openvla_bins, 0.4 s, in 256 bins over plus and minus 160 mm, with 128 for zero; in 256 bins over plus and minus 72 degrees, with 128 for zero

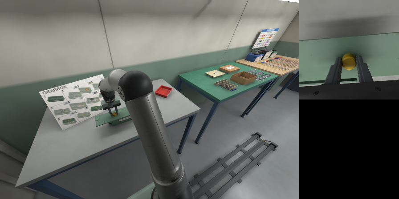R -249 98 735, 0 79 62, -89 28 -35, 27. Base. Camera 651, 0 -78 -62

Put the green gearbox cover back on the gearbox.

171 99 168 128 128 128 0 128 128 128
